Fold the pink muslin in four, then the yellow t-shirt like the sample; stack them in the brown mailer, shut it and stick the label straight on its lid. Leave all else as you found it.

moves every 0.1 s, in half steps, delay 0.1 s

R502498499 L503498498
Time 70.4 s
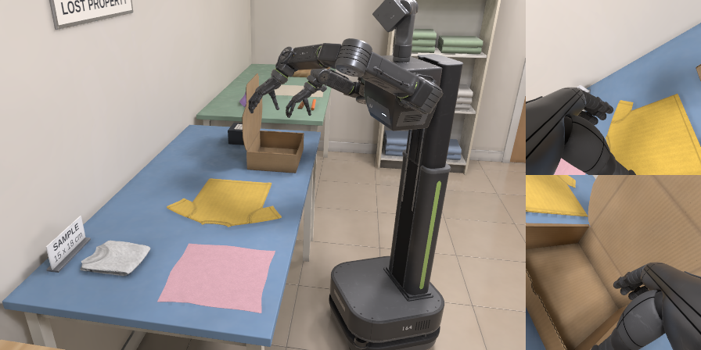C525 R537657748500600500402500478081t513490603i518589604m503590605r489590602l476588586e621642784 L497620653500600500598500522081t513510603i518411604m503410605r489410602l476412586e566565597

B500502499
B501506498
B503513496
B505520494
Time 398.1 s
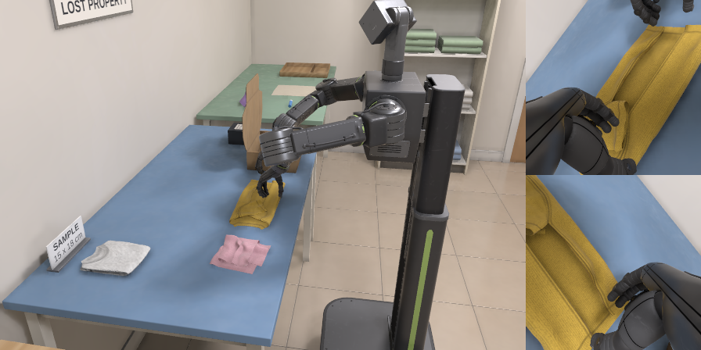C525 R502687658516599499402516492041t513513604i517566605m503567605r490567602l477568592e566621715 L504685607513599493584485448042t513488604i517434605m503434605r489433602l477431591e507610528

R515492502498470508500 L475490529507526508500
R517494501498468508500 L474492531506526506500
R517494501498468508500e520484514 L473492532506528506500
R516494500496468509500e519484512 L474494534506528506500
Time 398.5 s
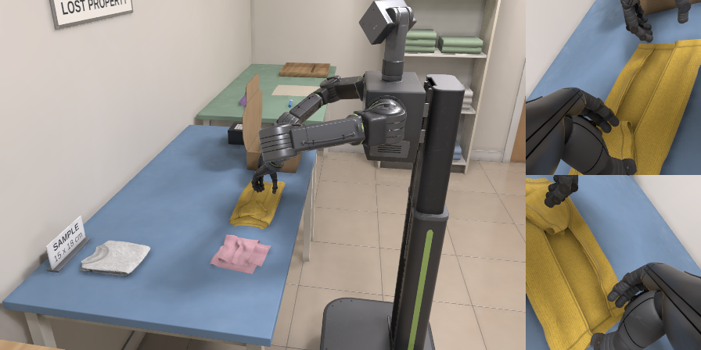C525 R504686658511599501404511473041t513513604i517566605m503567605r490567602l477568592e570620718 L499683613508600495575490435042t513488604i517434605m503434605r489433602l477431591e507608530

R514494501497470511500 L474494534507528508500
R514496501499470510500 L477494535507528508500
R516498500498468508500 L478496534507526508500
R513498499498468508500 L481496535506526506500
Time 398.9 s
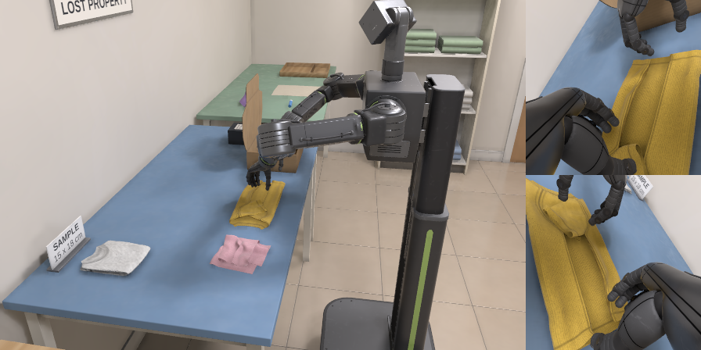C525 R506685658505600501411505455041t513513604i517566605m503567605r490567602l477568592e574617720 L494683620504600497563495422042t513488604i517434605m503434605r489433602l477431591e506606533

R513498499498468508500 L481498535506528506500
R511498498497468507500 L484498535505528504500
R510498497499468505500 L485498534503530505500e495480543
R510498497499468503500 L488500535502530503500
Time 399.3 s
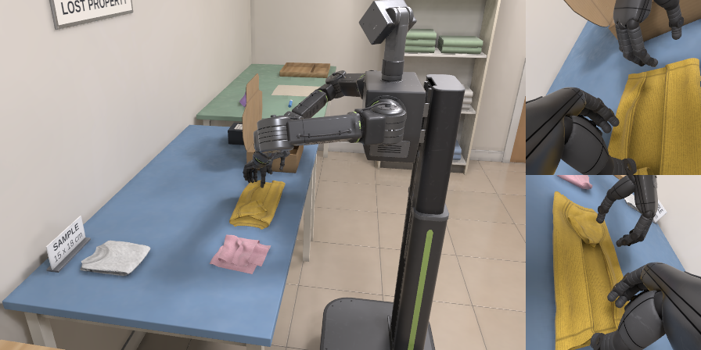C525 R508685658500600500421500438041t513513604i517566605m503567605r490567602l477568592e577616721 L491683626501600499549499413042t513488604i517434605m503434605r489433602l477431591e505605538

R509500495498468501500 L489500537501530502500
R509502495498468501500 L487500538503530501500e497486550
R508502493498468501500 L487500540503530501500e499502545
R509502495500468500500e486496497 L488502542503530501500e503530533
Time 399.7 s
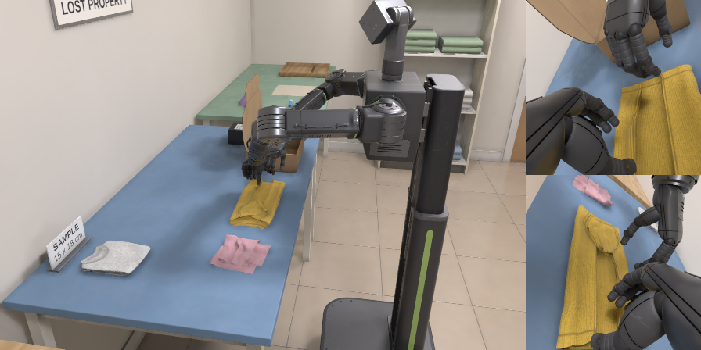C525 R509685658499600499435499424041t513513604i517566605m503567605r490567602l477568592e576614721 L488683633500600500531500405042t513488604i517434605m503434605r489433602l477431591e505600547

R508502493500466500500 L491504543501532502500e503552528
R508502493500466500500 L493506544501532502500e506560529
R507506491500466500500 L495508543501532502500e509560534
R507506491500468500500 L496510544503532501500e513558541
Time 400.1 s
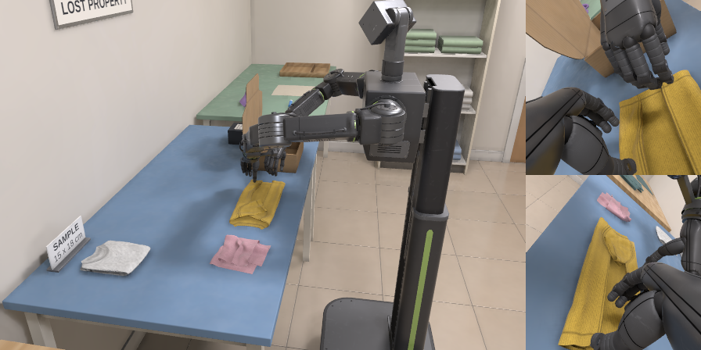C525 R510686657499600499452499412041t513513604i517566605m503567605r490567602l477568592e574614721 L486684641500600500513500401042t513488604i517434605m503434605r489433602l477431591e505607552

R505508492500468500500 L499512545503530501500
R505508492500470500500 L502512543503530501500
R503510493500472500500 L506512541501528502500
R503512493500476500500 L506514538501522502500
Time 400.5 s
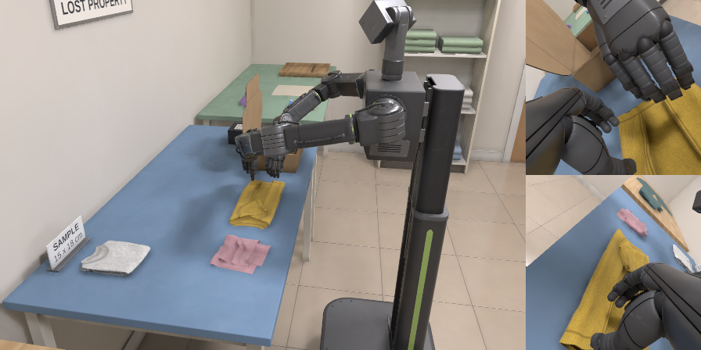C525 R511688656500600498470498405041t513513604i517566605m503567605r490567602l477568592e572615719 L486686650500600501494501400042t513488604i517434605m503434605r489433602l477431591e508616560

R501514495500482500500 L509518534501516502500
R501520495500488500500 L508526533500510500500e528542551
R501526495 L507532528500508500500e531544549
R501528495500496500500 L506532522e530542543
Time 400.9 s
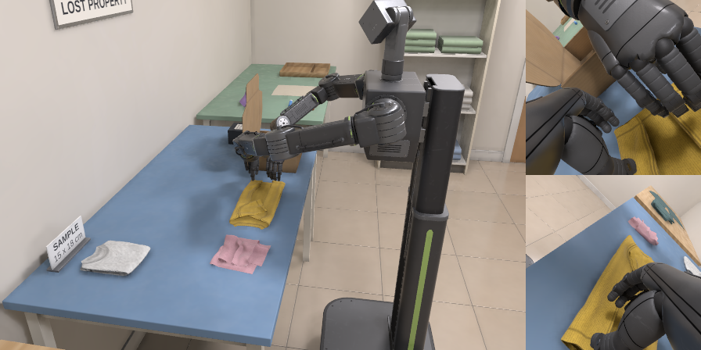C525 R511691656500600498480498402041t513513604i517566605m503567605r490567602l477568592e569617718 L487690656500600501484501401042t513488604i517434605m503434605r489433602l477431591e512623569

R501524495500496500500 L506528518501502502500e526532536
L505518509
hold
hold
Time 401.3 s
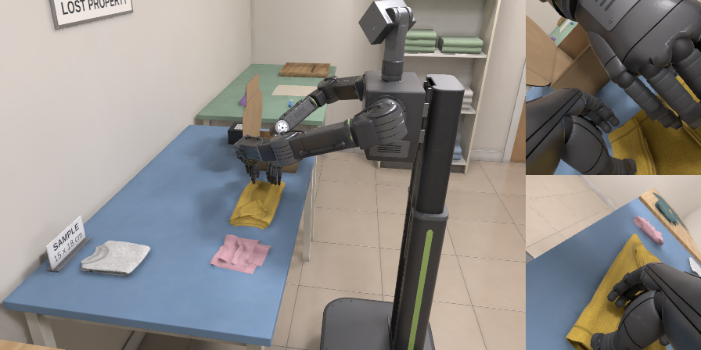C525 R511695655500600498482498402041t513513604i517566605m503567605r490567602l477568592e568620717 L487695659500600501482501402042t513488604i517434605m503434605r489433602l477431591e516629575

hold
R502506496503500501500 L501504497
R501512495 L500510496500502500500
R500516493 L501514495
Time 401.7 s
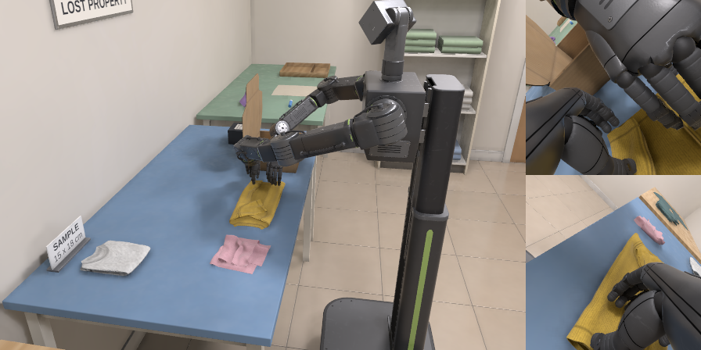C525 R511696655500600499482499402041t513513604i517566605m503567605r490567602l477568592e568620716 L487696659500600501482501402042t513488604i517434605m503434605r489433602l477431591e516629575

R500516493 L500514493
R500516493503500501500 L500514493
R500514493 L500514493
R501510495
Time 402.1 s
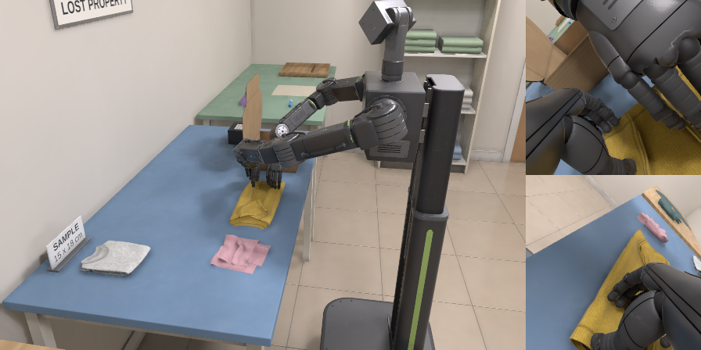C525 R511699654500600500482500402041t513513604i517566605m503567605r490567602l477568592e567621715 L487699659500600501481501402042t513488604i517434605m503434605r489433602l477431591e518631576

hold
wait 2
L502500496
R501500497t500499500
R501502497
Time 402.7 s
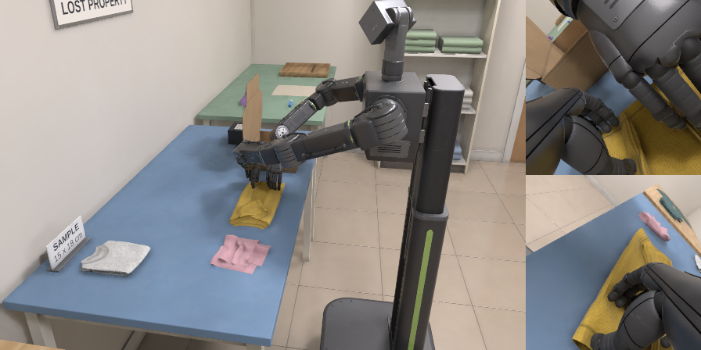C525 R511700654500600500482500402041t513513604i517566605m503567605r490567602l477568592e566622715 L487700659500600501481501402042t513488604i517434605m503434605r489433602l477431591e518632577

L501500497
L501502497
R502502499
L503500498
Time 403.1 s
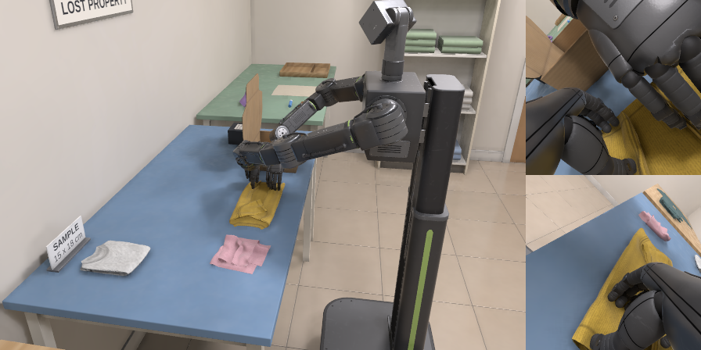C525 R511700654500600500482500402042t513512604i517566605m503567605r490567602l477568592e566622715 L486700659500600501482501402042t513488604i517434605m503434605r489433602l477431591e519632577

L503500498i501500500
R501502497 L503502498
hold
Ri500501500
hold
Rt500501500
hold
Rt500503500i500498500m500497500r500497500l500498500 Lt500497501i500503500m500503500r500503500l500504500
R502502496t500505500i500495500m500495500r500495500l500496500 L501502495t500495500i500505500m500505500r500505500l500506500
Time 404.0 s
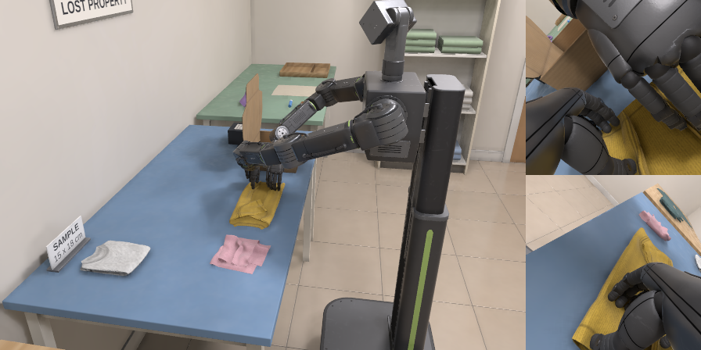C525 R510700654500600500482500402042t513512604i517566605m503566605r490567602l477568592e566622715 L486700659500600501482501402042t513488604i518434605m503434605r489433602l477432591e519632578

R500502493r500495500l500496500 L502502492i500505500m500505500r500505500l500506500
R501504490t500505500i500495500m500495500r500495500l500496500 L500502488t500495500i500505500m500505500r500505500l500506500
R501504490i500495500m500495500r500495500l500495500 L500502488t500496500i500505500m500505500r500505500l500505500
R501502490t500504500i500496500m500495500r500495500 L500502488t500496500i500505500m500505500r500505500l500505500
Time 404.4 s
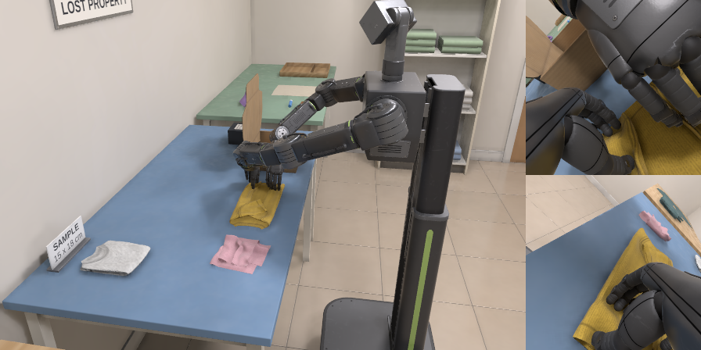C525 R510700653500600500482500402033t512515604i517560605m504560605r490560602l477563592e565623714 L486700658500600501481501402031t512483605i518439605m503440605r489440602l477440591e518632577

R499504491t500505500i500495500m500495500r500495500l500495500 L500502488t500495500i500506500m500505500r500505500l500505500
R499504491i500495500m500495500r500495500l500495500 L500504488i500506500m500505500r500505500l500505500
R499504491t500505500i500495500m500495500r500495500l500495500 L500504488t500495500i500506500m500505500r500505500l500504500
R501504490t500506500i500495500m500495500r500495500l500495500 L500504488t500495500i500506500m500505500r500505500l500504500
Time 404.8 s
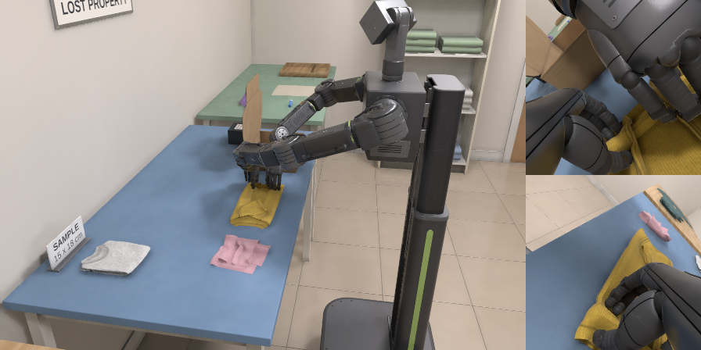C525 R510700652500600500482500402025t512517605i517555605m504554605r490554602l477556592e565623714 L486700657500600501481501402020t512478605i518446606m503446605r489446602l477446591e518632575

R501502490i500495500m500495500r500495500l500494500 L500504488t500495500i500506500m500505500r500505500l500504500
R501504490t501506500i500495500m500495500r500495500l500494500 L500504488t500495500i500506500m500505500r500505500l500504500
R499504491t501507500i500495500m500495500r500495500l500494500 L500504488t500494500i500507499m500505500r500505500l500504500
R499504491t501507500i500494500m500495500r500495500l500494500 L499504487t500494500i500508499m500505500r500505500l500504500
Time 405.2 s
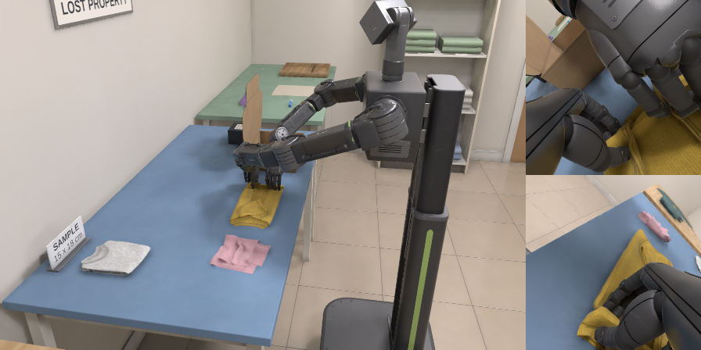C525 R510700650500600500482500402016t512521605i517549606m503549605r490548602l476549592e564623713 L486700655500600502481501402010t512474605i518451606m503452605r489452602l477451591e517632574

R501504490t501508500i500494500m500494500r500495500l501494500 L499504487t501494500i500508499m500505500r500505500l500504500
Rt501503499i500493499m500494499r500495500l501494500 L500504488t501492499i500503499m500506499r500506500l500504500
R500504493i500493498m500493499r500495500l501495500 L499504491t501496499i499502499m500507499r500506500l500504500
Ri500494498m500493499r500495500 Lm500507499l500505500
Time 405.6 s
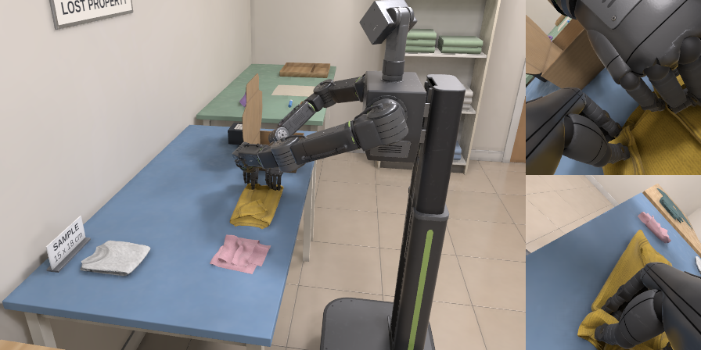C525 R510700649500600500482500402010t512521605i518543606m503544606r490542602l477542592e563623713 L486700654500600501481501402005t512473606i518455606m503455606r489459603l477456592e516632572

Rt502520495i499493497m500497498 Lt501487496i499509497m501503498
Rt504534488i499487494m501495496 Lt503472490i499515494m501506496
Rt506541480i498482490m501492494 Lt505461481i498521490m501509494
Rt506538480 L501502495t506458477i498523488m501511494
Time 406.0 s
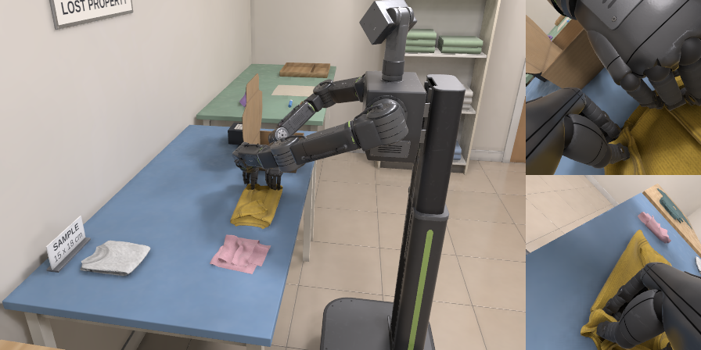C525 R509700649499600500482500402003t512527605i516542605m504542606r489539603l477540592e563623713 L486700654500600501481501402003t511472606i516457606m503457606r489462603l477460592e516632572

Ri499480489m501490494
Rt506536480i498479489m501489494 L500502496
Rt505537480m502489494
hold
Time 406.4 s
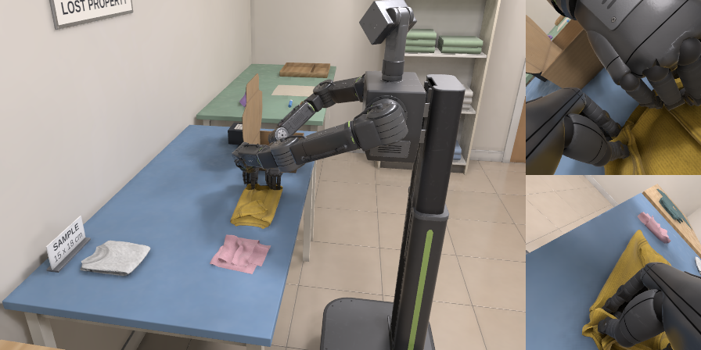C525 R509700649499600500482500402001t513529604i518542605m505543606r489539603l477540592e563623713 L486700654500600501481501402002t512471605i518456606m501457606r489461603l477460592e516632571

Li496524487
Ri497478488m500488493
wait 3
R503498498 L501496495
R504490495 L500488493
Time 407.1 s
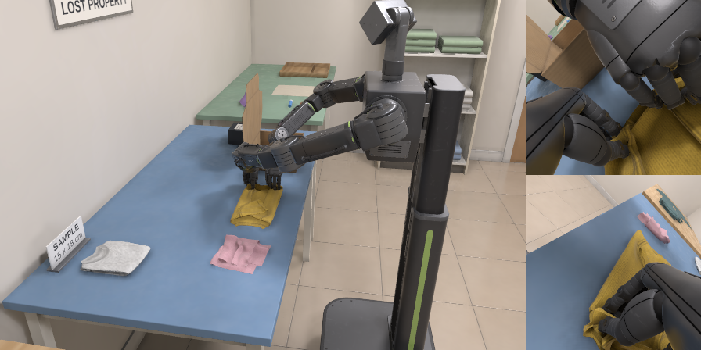C525 R509700649499600500482500402001t512529604i518542606m504543606r489539603l477540592e563623713 L486700654500600501481501402002t512471605i519456606m501457606r489461603l477460592e516632571

R502480492 L498478489497498499500
R500470488 L498468485
R500462484502500499500 L499462482
R500460481 L499460479
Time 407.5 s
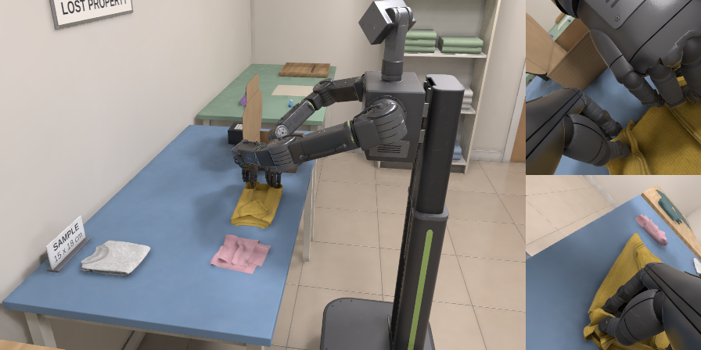C525 R509696648500600500482500402000t512530604i518542606m504543606r489539603l477540592e563622713 L485696652500600500482500402002t512471605i519456606m501457606r489461603l477460592e514631569

R498462478502500499500 L497460476502500499500
R497462476502500499500 L498462473
R498464473503500498500 L497464472503500498500
R497464472504500500500 L497466472504500500500
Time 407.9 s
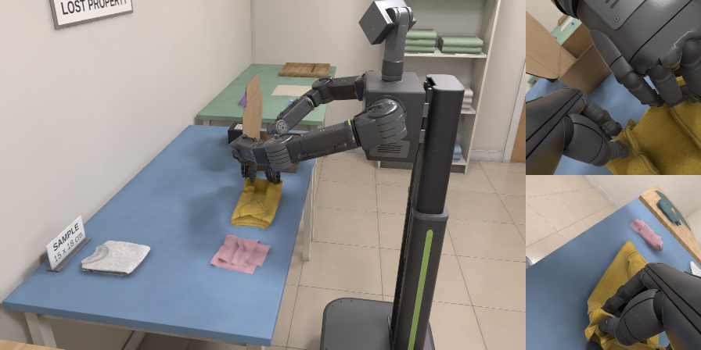C525 R509690644500600501482501402000t512530604i518542606m504543606r489539603l477540592e562619713 L485690648500600501482501402002t512471605i519456606m501457606r489461603l477460592e511627563

R498468469504500500500 L496466470504500500500
R497468467504500500500e474482488 L495468468504500500500e490482464
R497472467e472482484 L496470465
R497474467504500500500e475486485 L496474465503500498500
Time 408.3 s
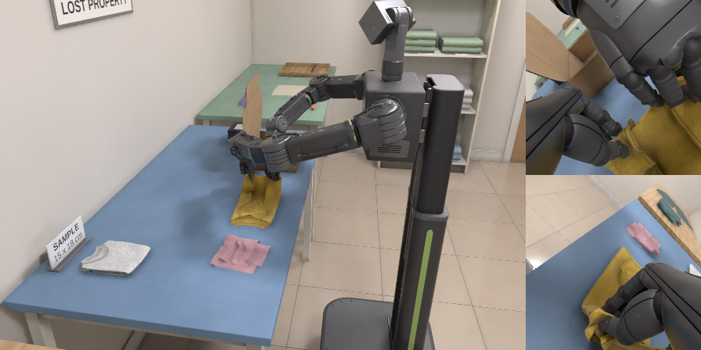C525 R508684639501600504482504402000t512530604i518542606m504543606r489539603l477540592e558616712 L484684643500600503482503402002t512471605i519456606m501457606r489461603l477460592e509624556

R499480470e477490485 L497478472503500498500
R498484478 L498484478
R501490486502500499500 L501490486
hold
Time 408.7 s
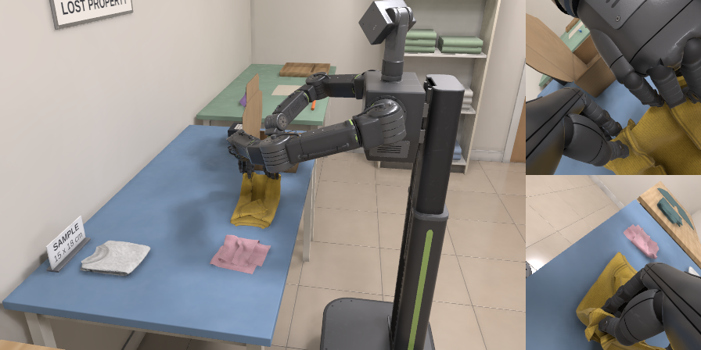C525 R507681635501600506482506402000t512530604i518542606m504543606r489539603l477540592e554614709 L483681639501600505483505402002t512471605i519456606m501457606r489461603l477460592e508622550

hold
R502500499
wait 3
R500496493 L499496491503500501500
R499492487503500501500 L498492485504500500500
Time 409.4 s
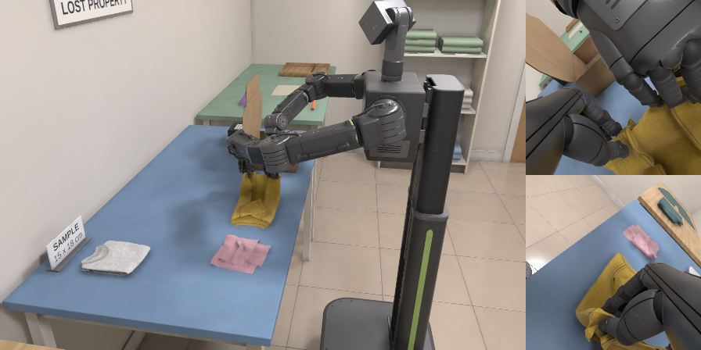C525 R507681634501600506482506402000t512530604i518542606m504543606r489539603l477540592e554614709 L483680639501600505482505402002t512471605i519456606m501457606r489461603l477460592e508622549

R498486478504500500500 L496488477506500499500
R498484469506500499500 L494484471506500499500
R496482463509502499500 L495482464509500499500
R494482459509500499500 L494482459509502499500
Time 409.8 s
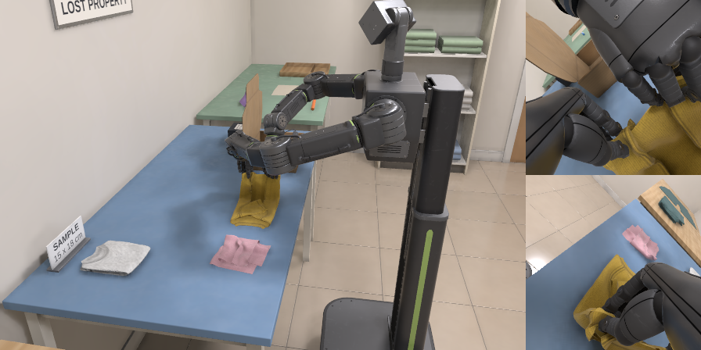C525 R506679631502600508482508402000t512530604i518542606m504543606r489539603l477540592e551613707 L482679636502600508483508402002t512471605i519456606m501457606r489461603l477460592e508623545

R494484455509500499500 L491486454511502498500
R493488453509500499500 L490488452511500498500
R495492452511500498500 L492492451511500498500
R494496450511500498500 L492496451511500498500
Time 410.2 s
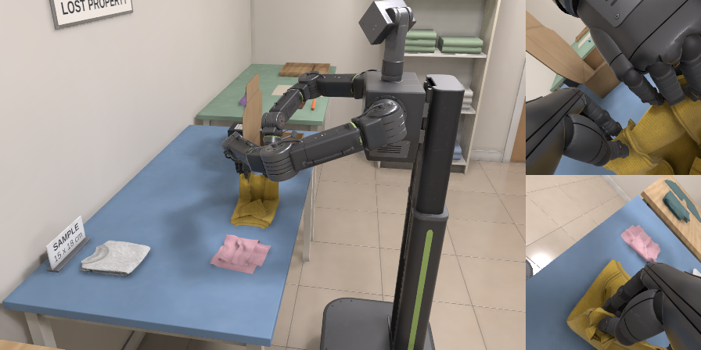C525 R505676624502599514482514403000t512530604i518542606m504543606r489539603l477540592e545611701 L480676628503599514482514403002t512471605i519456606m501457606r489461603l477460592e509624537

R494500450511500498500 L494502450511500498500
R494506450511500498500 L494506450512500497500e514514461
R495510452512500500500 L494510450512500497500
R495514452512500500500 L492514451512500497500
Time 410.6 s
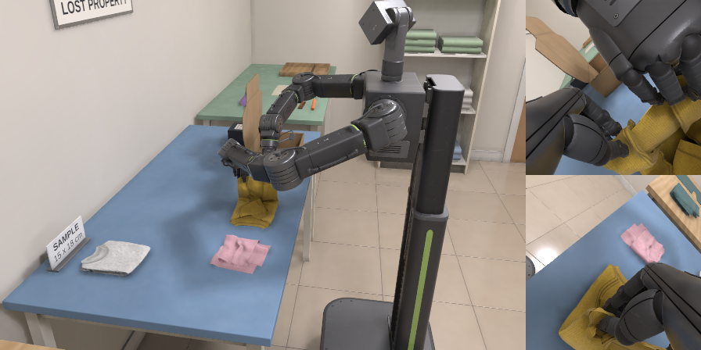C525 R503676616504598520483521404000t512530604i518542606m504543606r489539603l477540592e538610693 L479676620503598521482521404002t512470605i519456606m501457606r489461603l477460592e511626528

R495518452512502500500 L493518453511500498500
R496520454511500498500e469504437 L494520455511500498500
R495522456511500498500 L495522456511500498500
R497522460509500499500 L494522459511500498500
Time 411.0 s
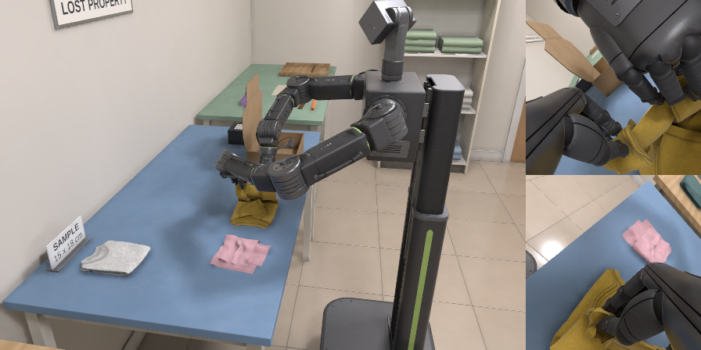C525 R502679607505596527482528405000t512530604i518542606m504543606r489539603l477540592e532611683 L477679612505596527483528406002t512470605i519456606m501456606r489461603l477460592e515630522

R496526463509500499500 L495526461509500499500
R497528464506500499500 L495530464506500499500
R497532467506500499500 L496532465506500499500
R498534469504500500500 L496534470506500499500
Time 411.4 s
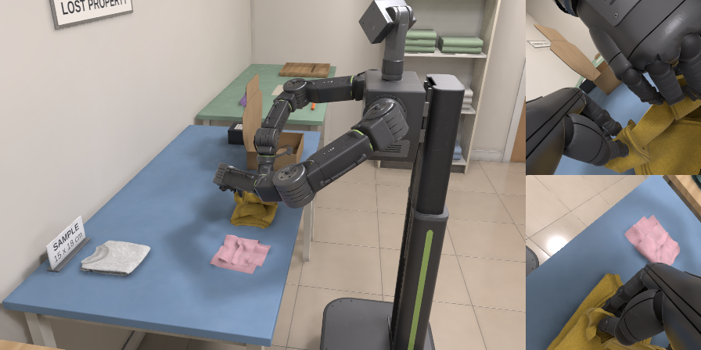C525 R501684600506594533483533407000t512530604i518542606m504543606r489539603l477540592e529613673 L476684605506594533483534407002t512470605i519456606m501456606r489461603l477460592e518634519

R498534473505500501500 L498532473
R498530478505500501500 L498530478504500500500
R500524484 L500522484
R501520490502500499500 L500518488503500501500
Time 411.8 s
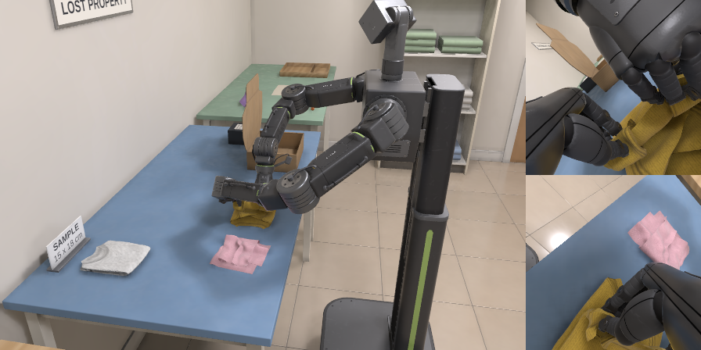C525 R500690595506593536483536408000t512530604i518542606m504543606r489539603l477540592e527616666 L475690600507593536483537409002t512470605i519456606m501456606r489461603l477460592e521637518

R502512496
L502504499
R503500501
hold
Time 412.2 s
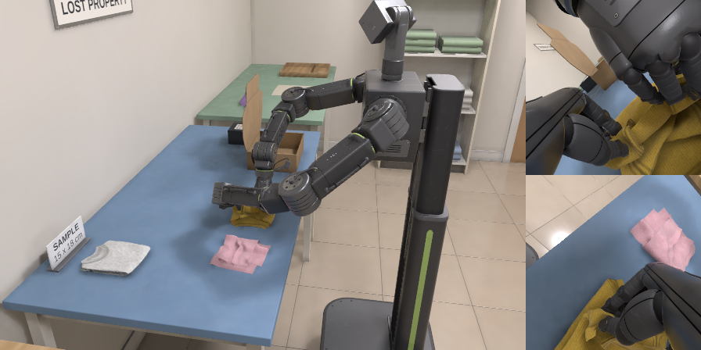C525 R500692594507593537483537409000t512530604i518542606m504543606r489539603l477540592e527618663 L475692598506592537483538409002t512470605i519456606m501456606r489461603l477460592e521639518

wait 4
R505504504 L502504503
R505510509 L501510509
R506514510 L503514512499500498500
R506514510 L501512513
R505510509 L501508509
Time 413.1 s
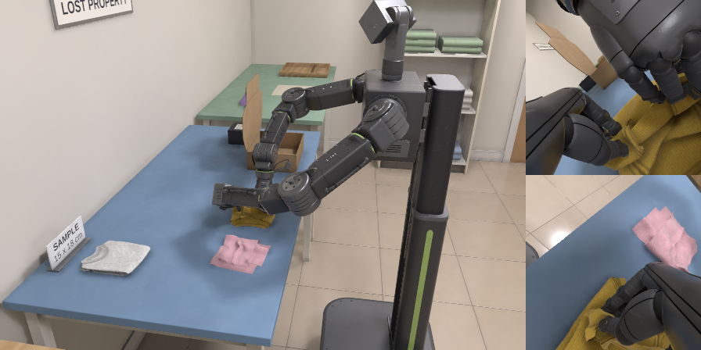C525 R500694595507593537483537409000t512530604i518542606m504543606r489539603l477540592e528619664 L475694599507593537484538409002t512470605i519456606m501456606r489461603l477460592e521640520

hold
hold
L503498501
hold
hold
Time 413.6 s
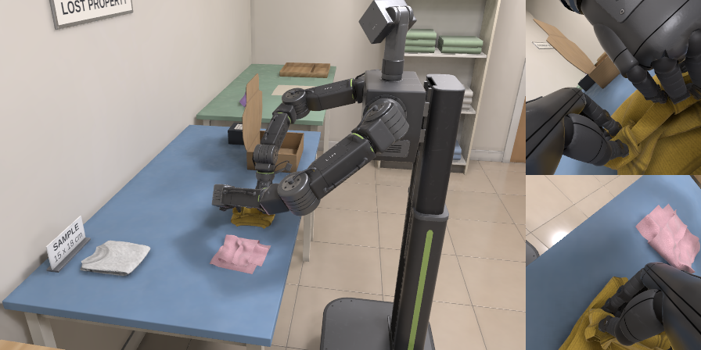C525 R500695596507593537483537409000t512530604i518542606m504543606r489539603l477540592e528619664 L475695600507593537484538409002t512470605i519456606m501456606r489461603l477460592e521640521

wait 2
Rt505534482i497479489m500488494r500500499l499500500 L501498502498500501500t506461478i496524487r500500499l499500500
R503498501497502502500t503523490i498490495m499497497r499507501l497507501 L501496502495500503500t503474488i498513494m502504496r499493501l497493502
R504496502492502502500t501499500i500513502m499511500r498519502l497520502 L501494502492502502500t501500498i499490501m502487500r498478502l497479503
R504494502489500502500t501479501i500527501m499526500r500529500l500530500 L502494503489500502500t500521500i499475500m501476500r499469501l499473501
R503490505488500503500t501474501i502525499m501523500r501521499l502524499e503498521 L503492505486500504500t500526500i499476499m501477499r501477499l502476498e486480499
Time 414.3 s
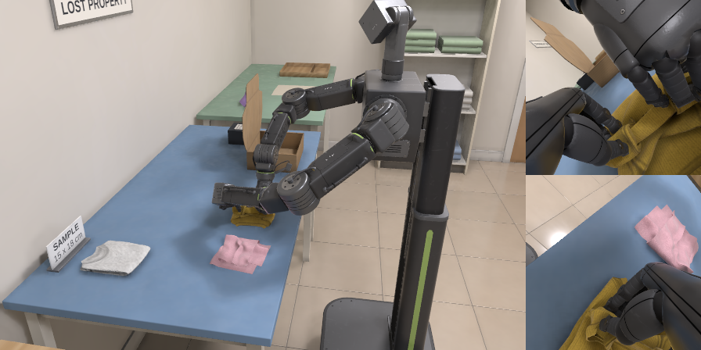C525 R500695595506593535483536408003t512531604i516547606m503547606r488547604l474548593e528619665 L475695600506594535483535408004t513469605i520452607m502452606r488453604l474451594e521639521

R503490505486500504500t500477500i501518498m501514499r502510498l502514498e505498525 L503490505484500505500t500522499i498482497m502484498r502488498e483476499
R501490506483500503500t500491499i500506498m500507499r501506499l502506498e506502526 L504490502483500503500t500509499i499494498m501494499r502495498l502493498
R503490505483500503500t500499499m500503499 L503488505483500503500t500502500r501498499
R504490507483500503500t500501500 L504488507483500503500
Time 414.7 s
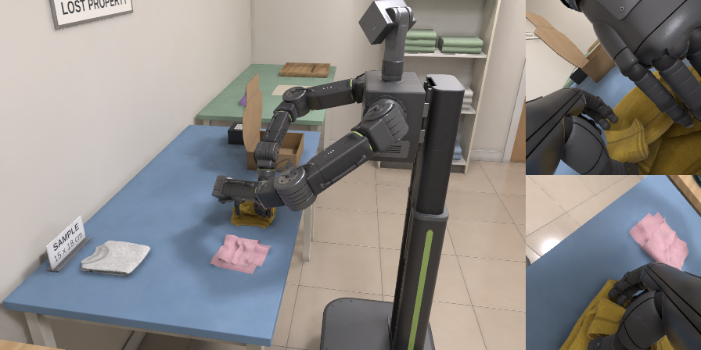C525 R500694596504596527482527405052t512506605i518572605m504570606r489568603l476572592e529619670 L475694600504596526482527405052t513493604i518428605m503429605r489429603l476428592e518636520

R504490507483500503500 L504488507483500503500t500499500
R503490510483500503500 L505488509483500503500
R502490508481500504500 L503488510483500503500
R503490510481500504500 L503490510483502503500
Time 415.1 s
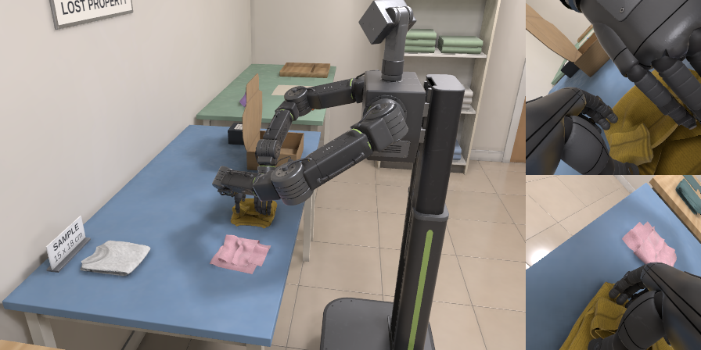C525 R500692597503598517482517403051t513507604i518571605m504571605r489571603l477574591e531620675 L475692601503599516482516403052t513493604i518429605m503429605r489429602l477426592e516632521

R504490511483500503500 L503490510483500503500
R504490511483500503500 L504490511483500503500
R504490511483500503500 L504488511483500503500
R505490513483500503500 L505488513481500504500
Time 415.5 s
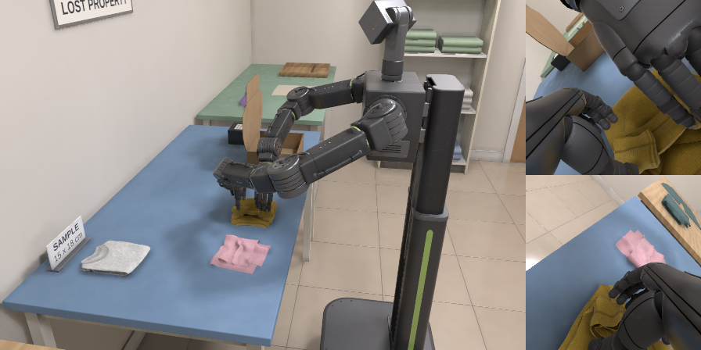C525 R501690598501600506482506402051t513507604i518571605m504571605r489571603l477574591e534622681 L475691602501600506482506402051t513492604i518429605m503429605r489429602l477426592e514628523

R505492513483500503500 L505490513481500504500
R504492511485500502500 L504490511483500503500
R503492512485500502500 L504492511488500503500
R503494510488500500500 L503492510489500502500
